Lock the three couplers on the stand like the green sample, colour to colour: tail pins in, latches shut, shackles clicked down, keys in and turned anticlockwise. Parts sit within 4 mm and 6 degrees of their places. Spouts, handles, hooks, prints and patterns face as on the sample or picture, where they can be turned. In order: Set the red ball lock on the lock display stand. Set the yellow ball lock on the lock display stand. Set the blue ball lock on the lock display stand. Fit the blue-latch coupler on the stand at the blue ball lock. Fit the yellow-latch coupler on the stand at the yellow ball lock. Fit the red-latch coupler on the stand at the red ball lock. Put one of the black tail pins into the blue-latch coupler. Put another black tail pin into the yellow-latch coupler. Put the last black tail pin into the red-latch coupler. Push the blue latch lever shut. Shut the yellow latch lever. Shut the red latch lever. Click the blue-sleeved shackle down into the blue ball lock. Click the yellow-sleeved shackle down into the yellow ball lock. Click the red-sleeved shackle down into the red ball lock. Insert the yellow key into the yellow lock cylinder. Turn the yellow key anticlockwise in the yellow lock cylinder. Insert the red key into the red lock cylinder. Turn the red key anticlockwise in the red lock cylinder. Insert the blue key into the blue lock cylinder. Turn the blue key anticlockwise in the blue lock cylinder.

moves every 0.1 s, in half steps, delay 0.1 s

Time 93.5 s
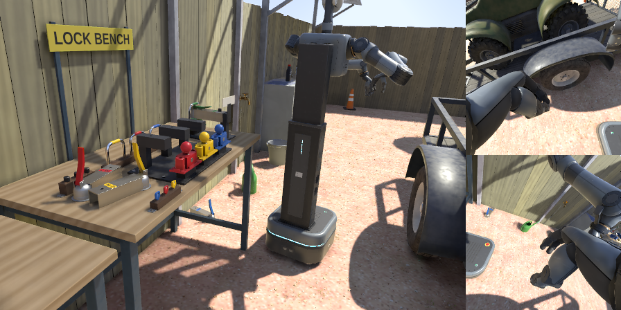C519 R754572821500600500441500581058t517509624i527584625m506585625r484584621e740538724 L757587872476596484404479516000t517456623i524445625m506448625r487449621e657537886

B536500501
B529500500
B523500500
B515500500
B509500500
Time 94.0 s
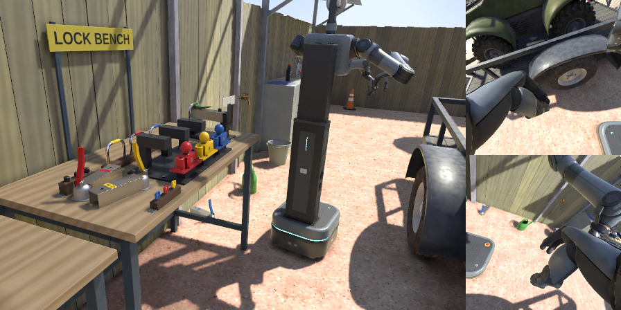C519 R763572835500600500441500581058t517509624i527584625m506585625r484584621e748538737 L766587886476596483404479516000t517456623i524445625m506448625r487449621e665537898

hold
B500500503
B500500508
B502500513
B503500518
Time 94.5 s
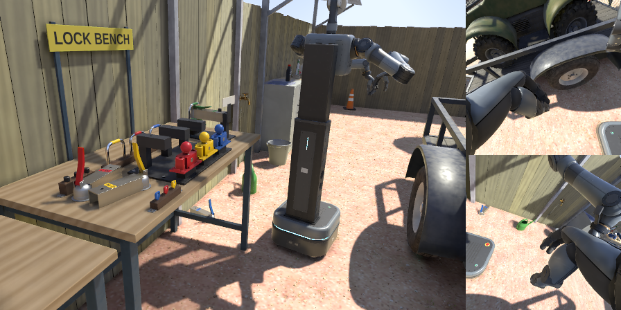C519 R763572837500600501440499580058t517509624i527584625m506585625r484584621e750538739 L765586888477596484403479515000t517456623i524445625m506448625r487449621e664537899

B504500522
R499500504 B504500526
B505500529
L498498500 B505500532
B506500536
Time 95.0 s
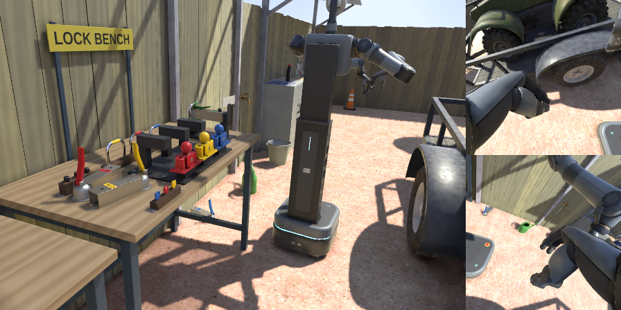C519 R761572850500600501433499574058t517509624i527584625m506585625r484584621e757538752 L758587901478596481402479506000t517456623i524445625m506448625r487449621e655537902

B507500540
B507500545
B508500548
L498500500 B509500552
R498500500 B509500555
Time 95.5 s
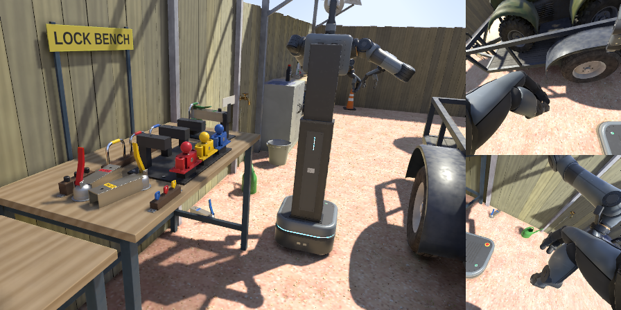C519 R754572870500600500422499562058t517509624i527584625m506585625r484584621e767538774 L743587920482596478403479490000t517456623i524445625m506448625r487449621e641537905

L498500500 B509501558
B510501561
R498498500 B511501565
L498500500 B511501568
B512501570
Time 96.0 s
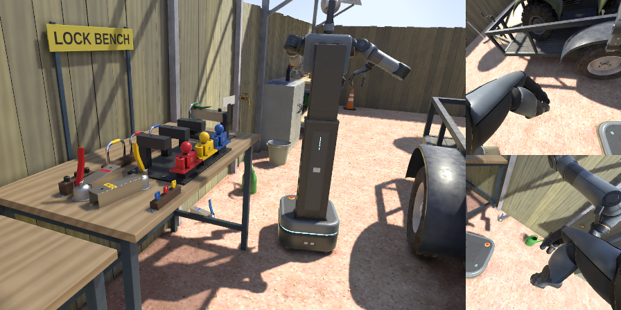C519 R739572897499600500410499543058t517509624i527584625m506585625r484584621e774538806 L717587943487596474408479468000t517456623i524445625m506448625r487449621e620537904

B512501573
B512501575
B513501577
B513501579
R498500500 L498500500 B513501581
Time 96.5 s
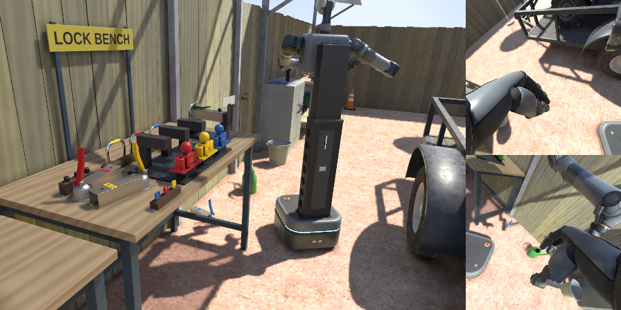C519 R713572923499600500401499516058t517509624i527584625m506585625r484584621e772538847 L679587961495596472420479443000t517456623i524445625m506448625r487449621e597537897

B513501582
B514501583
B514501585
B514501586
B514502587
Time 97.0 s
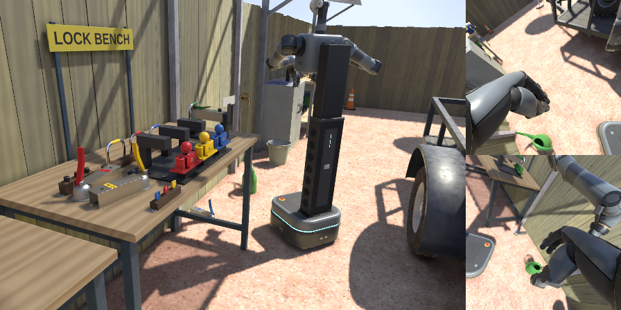C519 R676572943499600500401499484058t517509624i527584625m506585625r484584621e756538889 L633587969504596472442479421000t517456623i524445625m506448625r487449621e574537882

B515502588
B515502588
B514502587
B514502586
B514502585
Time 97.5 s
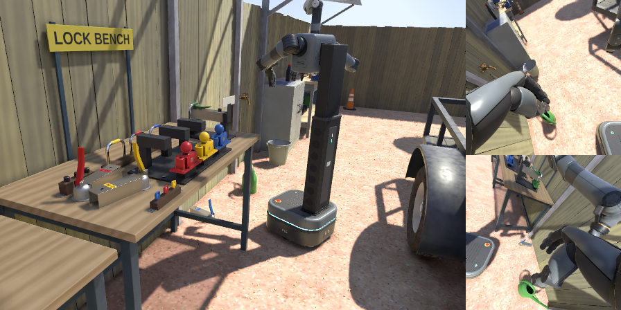C519 R633572950500600500412499453058t517509624i527584625m506585625r484584621e726538925 L583587960513596474471479407000t517456623i524445625m506448625r487449621e557537859

B514502586
B514502586
B514502583
B514502582
B514502582
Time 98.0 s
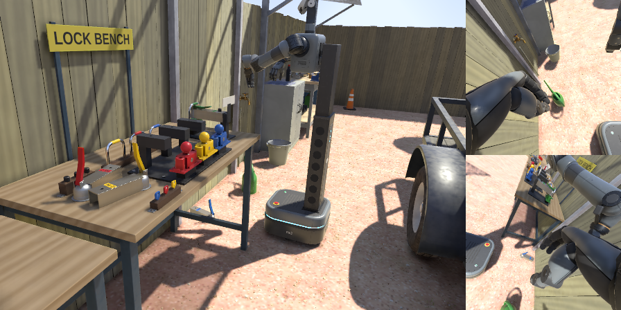C519 R591572943500600500432499427058t517509624i527584625m506585625r484584621e687538949 L540587937521596480503479402000t517456623i524445625m506448625r487449621e548537832

B513502581
B512502578
B512502576
B512502574
B512502571
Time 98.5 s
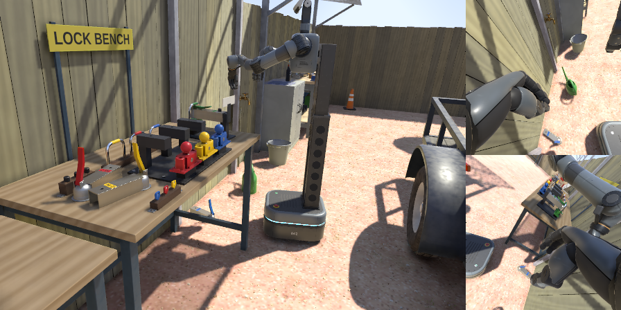C519 R553572922500600500460499409058t517509624i527584625m506585625r484584621e646538960 L507587900526596488535479409000t517456623i524445625m506448625r487449621e548537806

B511502570
B511502568
B510502565
L502498500 B510502561
B509502558
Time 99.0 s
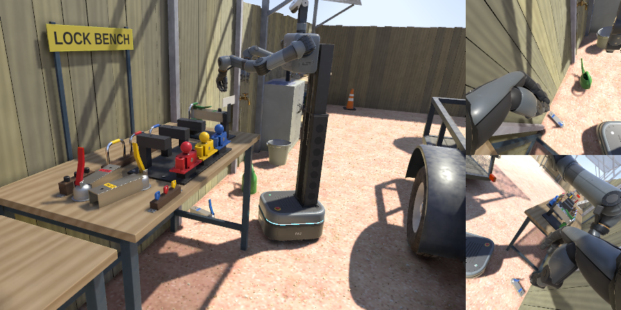C519 R529572898500600500484500401058t517509624i527584625m506585625r484584621e609538958 L491587865528596495557479420000t517456623i524445625m506448625r487449621e554537785

R502500502 B508502555
B508502553
B508502549
B507502546
L500500500 B506502541
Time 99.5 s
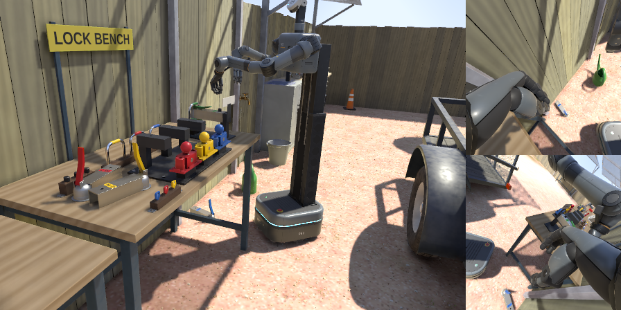C519 R516572879500600499502499400058t517509624i527584625m506585625r484584621e583538951 L485587839529596500570479432000t517456623i524445625m506448625r487449621e562537770

B506502538
B505502535
B504502530
B503502527
B503502523
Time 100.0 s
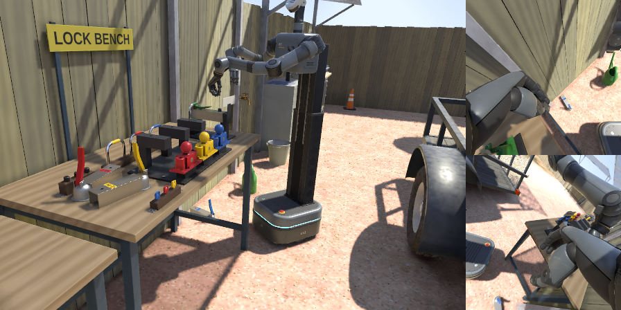C519 R509572863500600500515500401058t517509624i527584625m506585625r484584621e567538944 L483587819528596504578479442000t517456623i524445625m506448625r487449621e569537762

B503502520
R500500502 L500500502 B502502515
R500500502 B500502510
B499502506
hold
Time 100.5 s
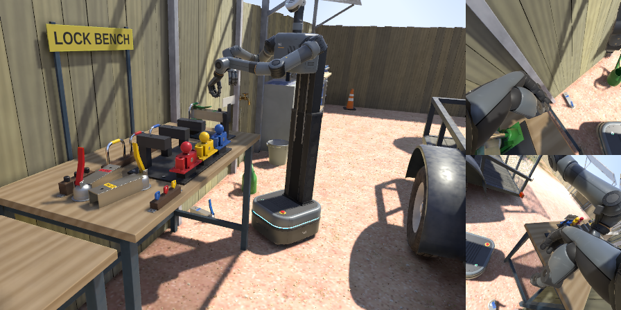C519 R507572856500600500521500402058t517509624i527584625m506585625r484584621e561538940 L483587811528596505581479446000t517456623i524445625m506448625r487449621e571537759

hold
hold
hold
hold
hold
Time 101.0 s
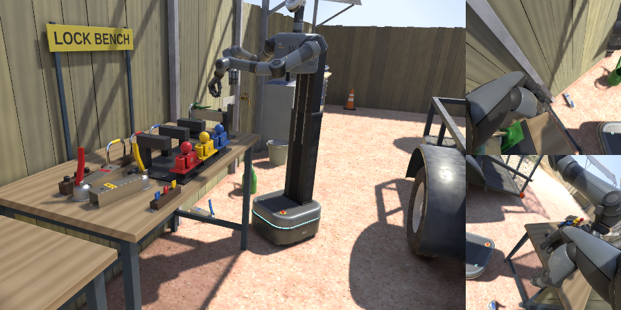C519 R507572856500600499521499402058t517509624i527584625m506585625r484584621e561538940 L484587810528596505582479446000t517456623i524445625m506448625r487449621e571537759

hold
R486516509500502500500t500498500i500502500m500501500r500502500 L515492484 B500500500
R467532516500506500500t500493500i501508500m500507500r499507500 L531484464t500506501i500495501m500493501r499492502
R448548522500514500500t500487500i501513500m500512500r499512500 L545478445498498502500t499528503i502480503m500474503r498478503
R436558527500522500500t500487500i501513500m500513500r499512500 L556472432498496502500t499542502i503466502m500462502r496459501
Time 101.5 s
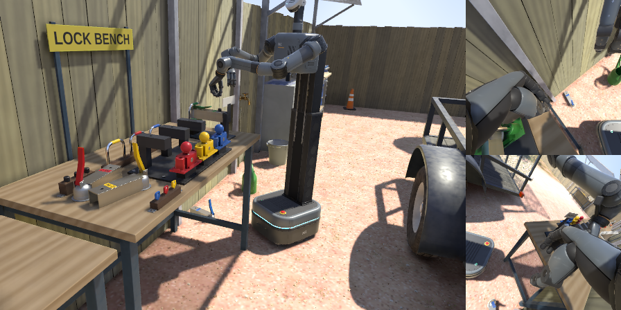C519 R502577858500600499518499402066t517506624i527588625m506588625r484589621e560539939 L488584805527596505582479447000t517458624i524442625m506445625r487445622e577540750

R430568534500530500500 L568468421499494504500t500543499i503464499m500462499
R425572539500536502500 L576466417499492504500i503474497
R423574540500540502500 L579466413497492505500m500487498r499488498
R424572537500544502500 L578470411497492505500m500495499r499493498
R422572536500544502500m500500499 L578472409497490505500
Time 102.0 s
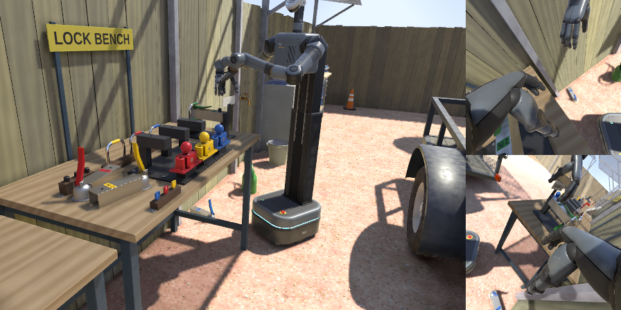C519 R481598869501600499482499402088t517494624i528599625m506599625r483598621e559545935 L509575781521598505587484454087t517505624i528402625m506402625r483403622e599544731

R422572538500544502500 L578474409497490507500
R424570537500542502500 L578476411495490507500r500499500
R426570537500538502500 L580476410495488507500
R432564534500532502500 L580478410495488507500
R439556530502524502500 L580480408495488507500
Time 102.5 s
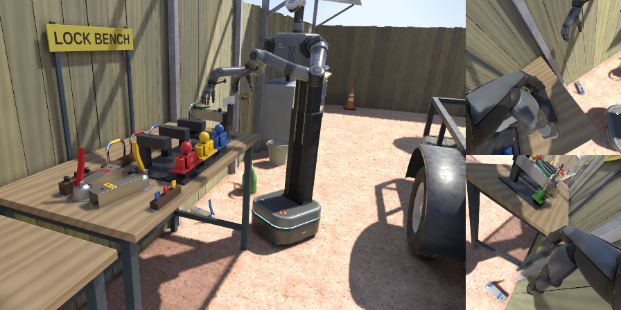C519 R463616879501600500451500413088t517494624i528599625m506599624r483598621e554552927 L528569759513599503592489463088t517506623i528401625m506401625r483401621e629542719

R450546524502518502500 L579482406497488507500
R459538517500512502500 L580484408497490507500
R468528513 L580484408495490507500
R480518511500504500500 L580484410495490507500
R491508506 L577484413497490505500
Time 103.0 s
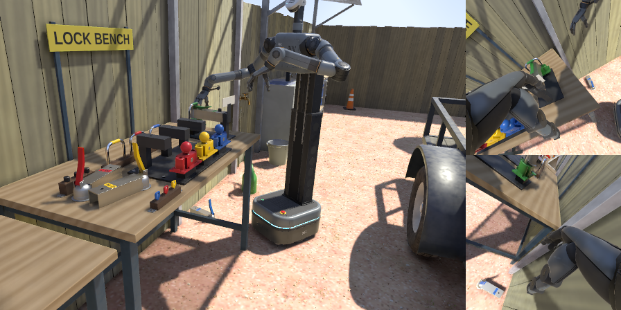C519 R451627884501600500441500420088t517494624i528599625m506599624r483598621e547555921 L549564734505600501596496473088t517506623i528401625m506401625r483401621e660531719

L573486416497492503500
R500500500500500502500 L566488422498494502500
L558490430498496502500
L548490442
L539492452500498500500
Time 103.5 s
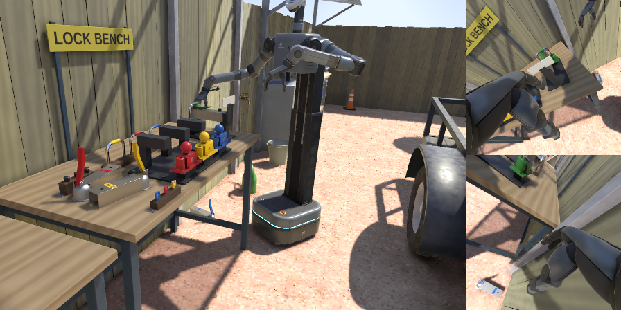C519 R451627885501600500440500420088t517494624i528599625m506599624r483598621e547555921 L567561713501600499598499478088t517506623i528401625m506401625r483401621e676528726

L527494465500498500500
L519496477
L512498489
hold
hold
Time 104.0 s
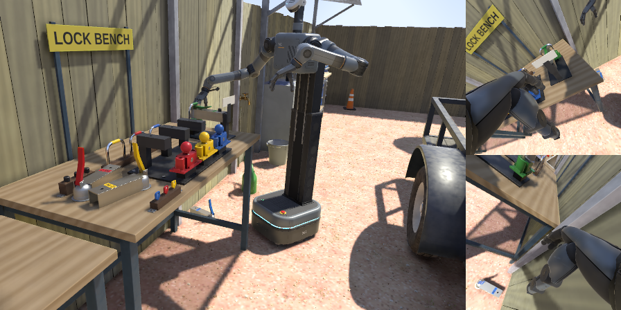C519 R451627885500600500440500420088t517494624i528599625m506599624r483598621e547555921 L573559706501600499598499479088t517506623i528401625m506401625r483401621e678529728

hold
L498502500
R500504500 L500506500
R500512500e498512500 L500512500e502512500
R500520500e500522502 L500520500e500522500
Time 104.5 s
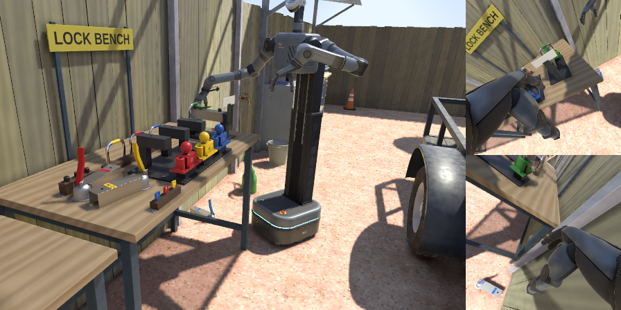C519 R451629885501600500440500420088t517494624i528599625m506599624r483598621e546556921 L573561706501600499598499479088t517506623i528401625m506401625r483401621e678529728

R500526500e500528502 L500526500e500528500
R498530500e500532500 L500530500e500530500
R500538500e500538500 L500538500e500538500
R500542500e500542500 L500542500e500542500
R500548500e500544498 L500546500e500544502
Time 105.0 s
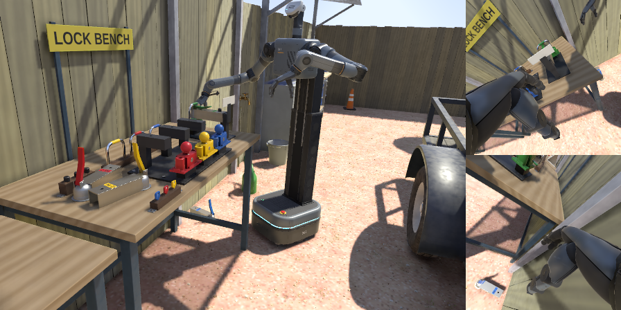C519 R451638885501600500440500420088t517494624i528599625m506599624r483598621e546566921 L573571706501600499598499479088t517506623i528401625m506401625r483401621e678539728

R500550500e499544496 L500550500e500544502
R500546500e500542498 L500548500e500542502
R500540500e500540500 L500542500e500540500
R500538500e500540500 L500538500e500540500
R500538500e500540500 L500538500e500540500
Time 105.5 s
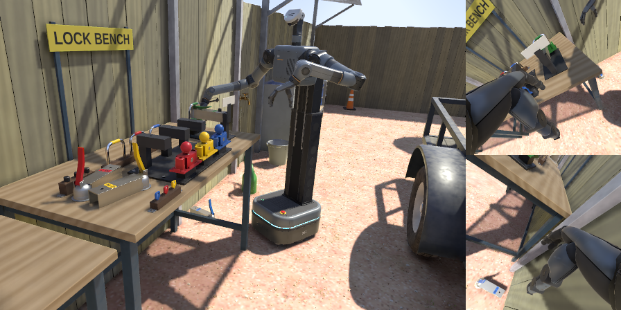C519 R451652885501600500440500420088t517494624i528599625m506599624r483598621e546577920 L573584706501600499598499479088t517506623i528401625m506401625r483401621e678551728

R500540500e500540500 L500540500e502540500
R500542500e500540500 L500542500e502540502
R500540500e500540500 L500540500e500540500
R500536500e500540500 L500538500e500540500
R500536500e500538502 L500536500e500538500
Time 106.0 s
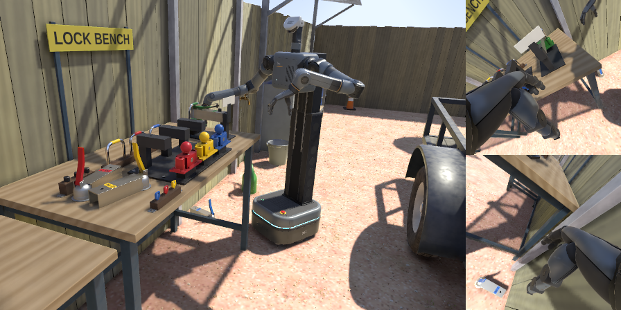C519 R451662885501600500440500420088t517494624i528599625m506599624r483598621e546588920 L573594706501600499598499479088t517506623i528401625m506401625r483401621e678562728

R500540500e500540500 L500540500e502540502
R500542500e500542500 L500540500e502542502
R500540500e500540500 L500538500e500542500
R500538500e500538500 L500538500e500538500
R500538500e500538500 L500540500e502538502
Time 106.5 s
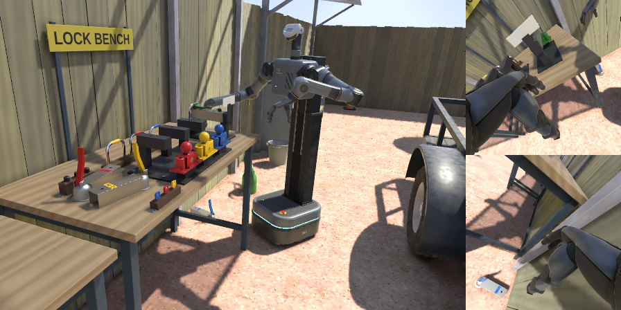C519 R451673885501600500440500420088t517494624i528599625m506599624r483598621e546599920 L573605706501600499598499479088t517506623i528401625m506401625r483401621e678572728

R500538500e500540500 L500540500e502538502
R500538500e500540500 L500540500e502540500
R500538500e500540500 L500538500e500540500
R500540500e500538500 L500538500e500540502
R500540500e500538500 L500538500e502538502
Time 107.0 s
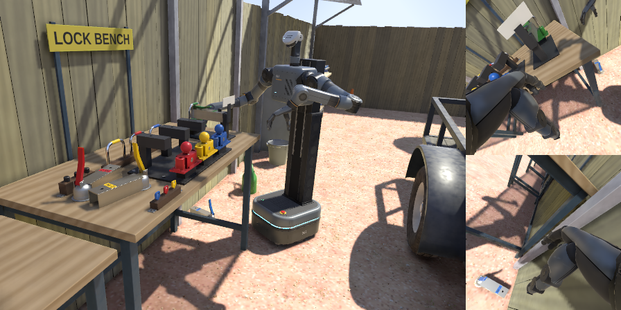C519 R451683885501600500440500420088t517494624i528599625m506599624r483598621e546610920 L573616706501600499598499479088t517506623i528401625m506401625r483401621e678583728

R500538500e500540500 L500538502e502538500
R500538500e500540502 L500538502e502540500
R500540500e500540500 L500542500e500542500
R500540500e500540500 L500540500e500540500
R500538500e500540500 L500538500e500540500
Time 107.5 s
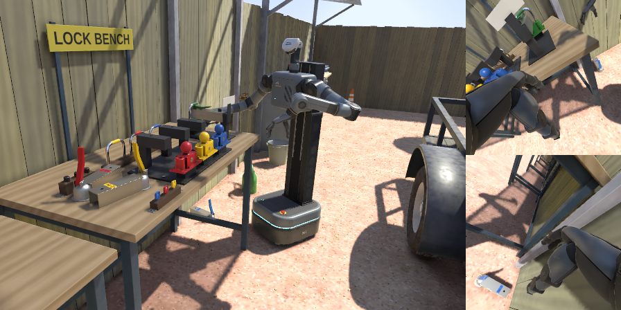C519 R451695885501600500440500420088t517494624i528599625m506599624r483598621e546621920 L573628706501600499598499479088t517506623i528401625m506401625r483401621e678594728

R500540500e500540500 L500540500e500540500
R500538502e500540502 L500538500e500540500
R500540500e500540500 L500540500e500540500
R500542500e500540500 L500542500e500540502
R500540500e500540500 L502540500e500540502
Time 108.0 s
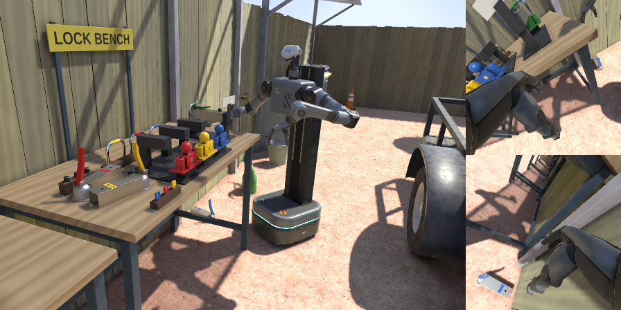C519 R451705885501600500440500420088t517494624i528599625m506599624r483598621e546632920 L573638706501600499598499479088t517506623i528401625m506401625r483401621e678605728

R500540500e500542500 L502540500e500542500
R500540500e500542500 L500540500e500540500
R500538500e500540500 L500538500e500540500
R500538500e500540500 L500538500e500540500
R500540500e500540500 L500540500e500540500
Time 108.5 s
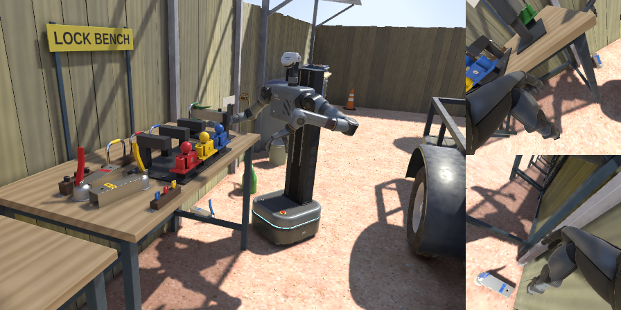C519 R451717885501600500440500420088t517494624i528599625m506599624r483598621e546643920 L573650706501600499598499479088t517506623i528401625m506401625r483401621e678616728

R500542500e500540500 L500542500e500540500
R500538500e500540502 L500538500e500540500
R500532500e501540504 L500532500e500540498
R500524500e501534506 L500524500e500534498
R500518502e501522504 L500518500e500522500
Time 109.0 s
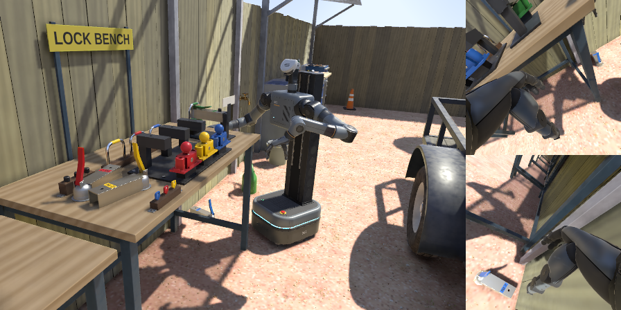C519 R451726885500600500440500420088t517494624i528599625m506599624r483598621e546653921 L573658706501600499598499479088t517506623i528401625m506401625r483401621e678627728

R502514502e500514500 L500512500e500512500
R502508500 L500506500
hold
L500502500
hold
hold
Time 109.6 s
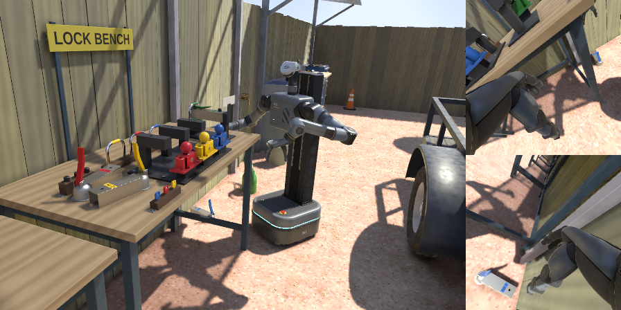C519 R451727885500600500440500420088t517494624i528599625m506599624r483598621e547655921 L573659706501600499598499479088t517506623i528401625m506401625r483401621e678628728

hold
R500502500 L500504500
R500508500e498508500 L500508500e500510500
R500516500e500516500 L500514500e500518500
R500522500e500522500 L500520500e500522500
R500526500e500528500 L500526500e500526500
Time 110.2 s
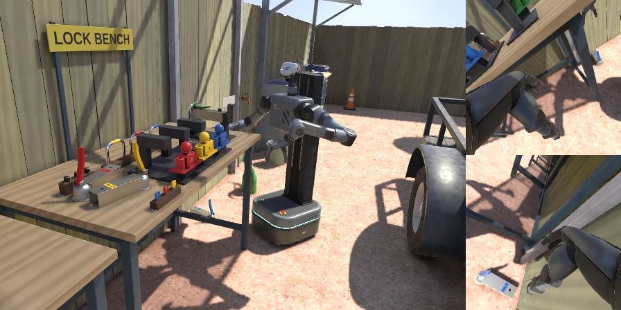C519 R451730885501600500440500420088t517494624i528599625m506599624r483598621e547658921 L573663706501600499598499479088t517506623i528401625m506401625r483401621e678631728

R500534500e500534500 L500534500e500534500
R500540500e500538500 L500540500e500538500
R500544500e498542498 L500546500e502540502
R498550500e497544497 L500550500e502544502
R500550500e499546496 L500550500e500546502
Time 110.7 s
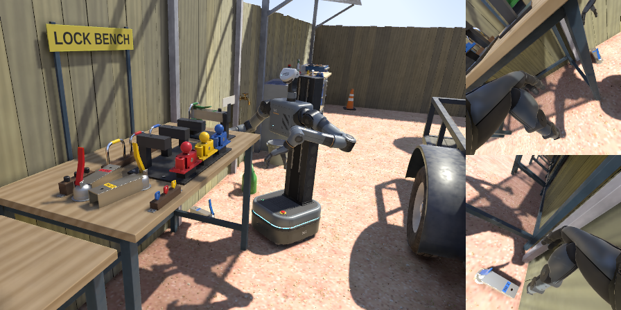C519 R451742885501600500440500420088t517494624i528599625m506599624r483598621e546669920 L573674706501600499598499479088t517506623i528401625m506401625r483401621e678642728

R500542500e500542500 L500542500e500542502
R500540500e500540500 L500540500e500540500
R500540500e500540500 L500542500e500542500
R500536500e500540500 L500538500e500540500
R500538500e500540500 L500538500e502540500
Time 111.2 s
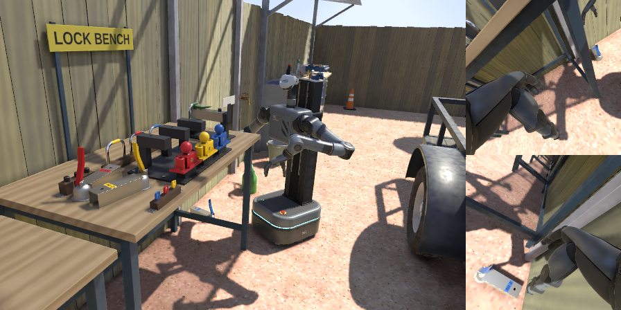C519 R451753885501600500440500420088t517494624i528599625m506599624r483598621e546680920 L573686706501600499598499479088t517506623i528401625m506401625r483401621e678653728

R500542500e500540500 L500542500e502540500
R500540500e498540500 L500540500e500540500
R500540500e500540500 L500540500e500540502
R500540500e500540500 L500540500e500540502
R500540500e500540500 L500540500e502540500
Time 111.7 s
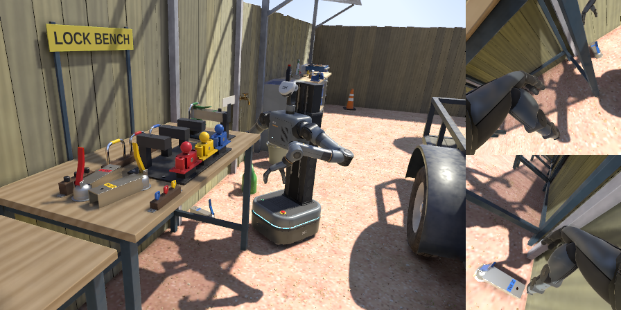C519 R451766885501600500440500420088t517494624i528599625m506599624r483598621e546691920 L573698706501600499598499479088t517506623i528401625m506401625r483401621e678664728

R500538500e500540500 L500538500e502540500
R500538500e500540500 L500538500e500540500
R500538500e500540500 L500538500e500540500
R500540500e500540500 L500540500e502540500
R500540500e500540500 L500540500e502540500
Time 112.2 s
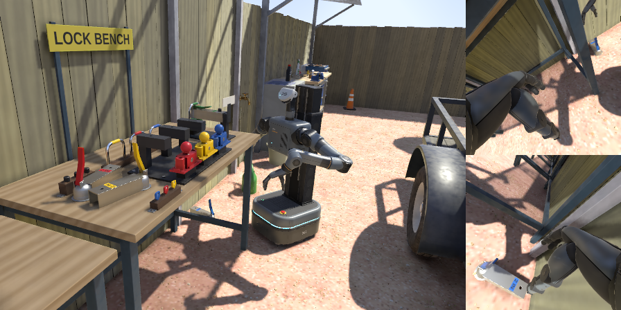C519 R451776885501600500440500420088t517494624i528599625m506599624r483598621e546702920 L573709706501600499598499479088t517506623i528401625m506401625r483401621e678675728

R500542500e500540500 L500542500e502540502
R500542500e500540500 L500542500e500542502
R500540500e500540500 L500540500e500540502
R500538500e500540500 L500538500e500540500
R500538500e500540500 L500538500e502538500
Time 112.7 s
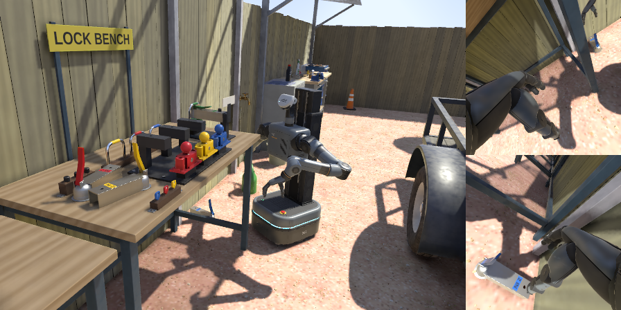C519 R451787885501600500440500420088t517494624i528599625m506599624r483598621e546713920 L573719706501600499598499479088t517506623i528401625m506401625r483401621e678686728

R500538500e500540502 L500538500e502540500
R500540500e500542500 L500542500e500542502
R500540500e500540500 L500540500e500540502
R500538500e500538500 L500536500e500538500
R500538500e500538500 L500538500e502538500
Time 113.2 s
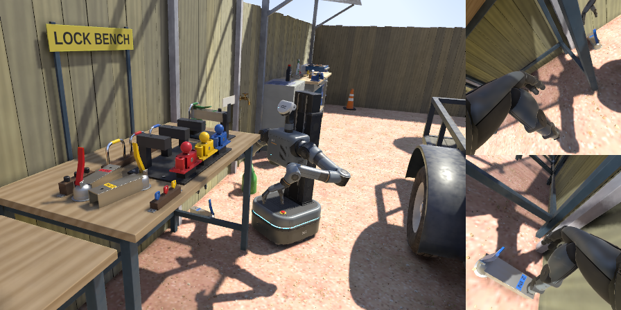C519 R451797885501600500440500420088t517494624i528599625m506599624r483598621e546724920 L573729706501600499598499479088t517506623i528401625m506401625r483401621e678697728

R500538500e500538500 L500538500e500540500
R500540500e500538500 L500540500e500540502
R500538500e500538500 L500538500e502538502
R500538500e500538500 L500538500e502538500
R500538500e500540500 L500538500e502538500
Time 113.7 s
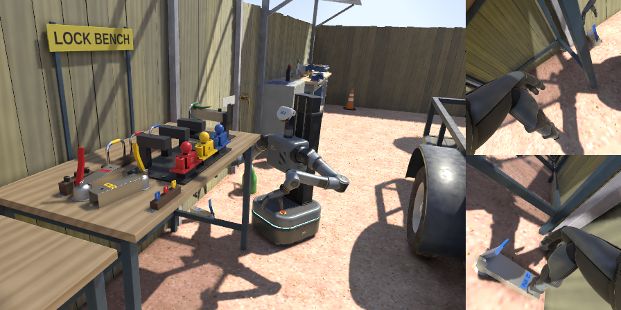C519 R451808885500600500440500420088t517494624i528599625m506599624r483598621e546734920 L573740706501600499598499479088t517506623i528401625m506401625r483401621e678708728

R500538502e500540500 L500538500e500540500
R500538500e500540500 L500538500e500540500
R500538500e500540500 L500538500e502540500
R500540500e500540500 L500540500e502540500
R500540500e500540500 L500540500e502540502
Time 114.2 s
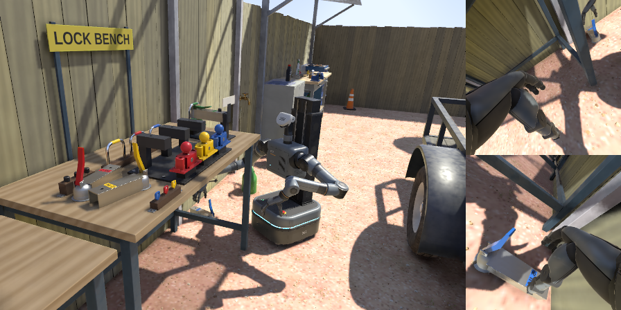C519 R451819885501600500440500420088t517494624i528599625m506599624r483598621e546745920 L573751706501600499598499479088t517506623i528401625m506401625r483401621e678718728

R500538500e500538502 L500538500e500540500
R500532500e501538504 L500532500e500538500
R500524500e501534504 L500524500e500534498
R500520500e500524502 L500518500e500524500
R500514500e500514500 L500512500e500514500
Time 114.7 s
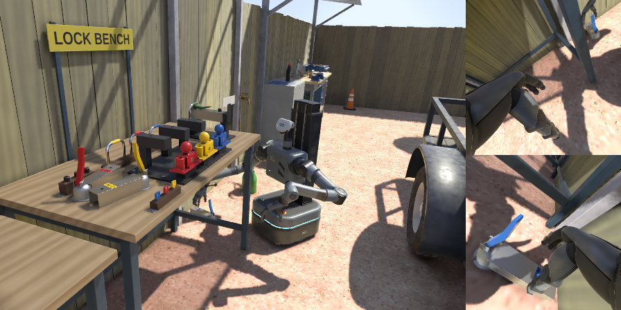C519 R451827885500600500440500420088t517494624i528599625m506599624r483598621e547755921 L573759706501600499598499479088t517506623i528401625m506401625r483401621e678728728

hold
L500504500
hold
hold
hold
R509516496t500502500m500498500
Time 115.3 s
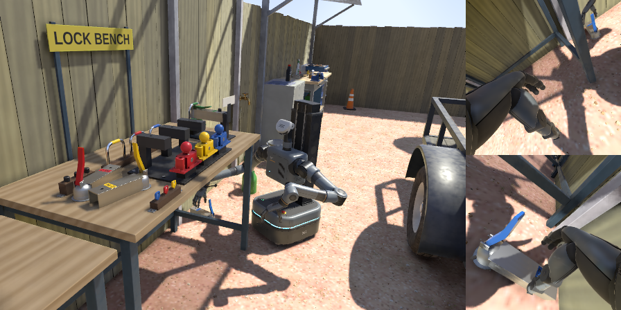C519 R451827885500600500440500420088t517494624i528599625m506599624r483598621e547755921 L573760706501600499598499479088t517506623i528401625m506401625r483401621e678728728

R516534490t500505500i500496499m500494500r500496500
R524548488
R526552486t500504500i500497500m500494501
R524554487t500504500i499495500m500495500r500496500
R520550487t500505500i499494500m500495500r500496500
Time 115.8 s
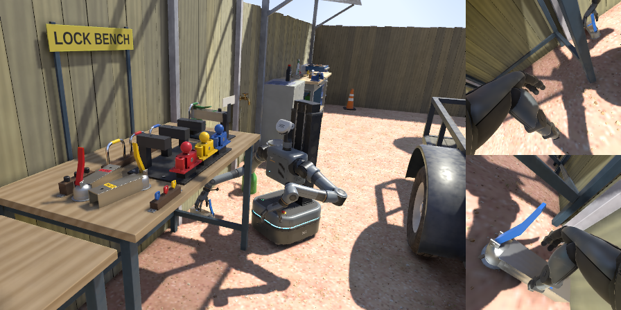C519 R457839881501600500440500420076t517500624i528594625m506591625r483594621e550759918 L573760706501600499598499479088t517506623i528401625m506401625r483401621e678728728

R514544491i500496500m500495500
R511536493t500504500i500495500m500495500r500496500
R507526496t500504500i499494500m500495500r500496500
R503516497t500504500i500495500m500495500r500496500
R502508498t500504500i500495500m500495500r500496500
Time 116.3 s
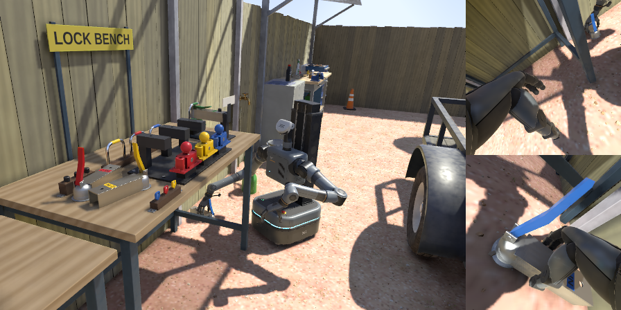C519 R459848880501600500440500420062t517506624i527585625m506584625r484588621e550762914 L573760706501600499598499479088t517506623i528401625m506401625r483401621e678728728

Rt500504500i500495500m500495500r500496500
Rt500504500i500495500m500501500r500496500
Rt499504500i500499500m500501500r500495500
Rt499500500m500499500r501494500
Rt500512499i499493499m500495499r501493500
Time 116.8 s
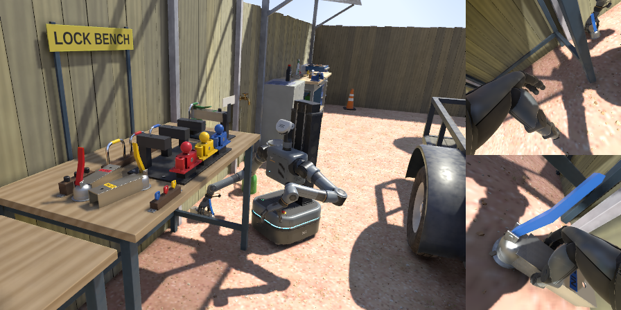C519 R459848880501600500440500420056t517510624i527582625m506583625r484583621e550762914 L573760706501600499598499479088t517506623i528401625m506401625r483401621e678728728

Rt502525496i499485498m500491498r500497499
Rt503535493i498480497m500489498r500495499
Rt503533493
Rt503534492i498479497m500488498
Rt503534492
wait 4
R500496500
R500490500
R500480500
R498470498
